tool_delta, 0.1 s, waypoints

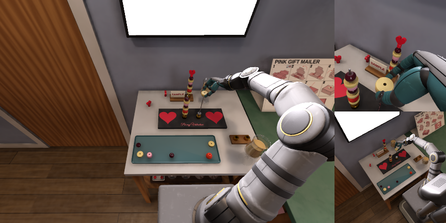R 181 489 536, -54 84 -7, -13 0 99, 15, tips 13 19 105, 13 57 106, 6 37 56. Base. Head -1 50. Camera 695, 0 76 65, 100 0 0

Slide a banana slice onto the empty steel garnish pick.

R497499506500500500486t500506499i501494499m500500501 B500499499 E499500
